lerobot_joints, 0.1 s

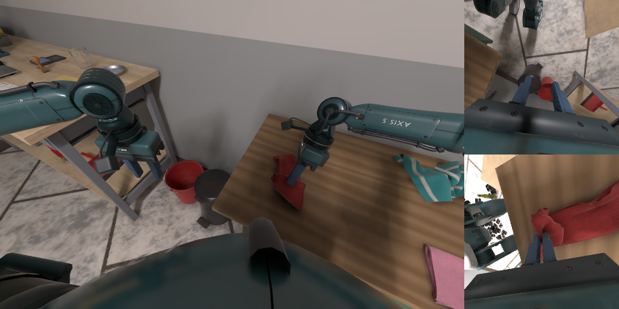R joints 89 38 -102 94 -67 76 -23, 419 -116 876, -31 27 -91, 90 -23 -37, 7. L joints 87 69 -83 132 92 -94 65, 332 253 949, 0 0 -100, -3 100 0, 40. Torso joints 366. Base. Camera 108 11 1293, 67 10 -73, 15 -99 0
{"right_j1.pos": 88.7, "right_j2.pos": 38.0, "right_j3.pos": -101.8, "right_j4.pos": 94.3, "right_j5.pos": -67.2, "right_j6.pos": 75.8, "right_j7.pos": -22.9, "right_grip.pos": 6, "left_j1.pos": 86.8, "left_j2.pos": 69.1, "left_j3.pos": -83.0, "left_j4.pos": 132.4, "left_j5.pos": 91.7, "left_j6.pos": -93.8, "left_j7.pos": 64.9, "left_grip.pos": 37, "t1.pos": 366.1, "forward.pos": 0.0, "left.pos": 0.0, "turn_left.pos": 0.0}

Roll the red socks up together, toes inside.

{"right_j1.pos": 85.5, "right_j2.pos": 28.9, "right_j3.pos": -100.4, "right_j4.pos": 73.2, "right_j5.pos": -60.5, "right_j6.pos": 89.0, "right_j7.pos": -42.2, "right_grip.pos": 0, "left_j1.pos": 86.7, "left_j2.pos": 69.1, "left_j3.pos": -83.0, "left_j4.pos": 132.4, "left_j5.pos": 91.7, "left_j6.pos": -93.8, "left_j7.pos": 64.9, "left_grip.pos": 37, "t1.pos": 366.1, "forward.pos": 0.1, "left.pos": -0.1, "turn_left.pos": 0.0}
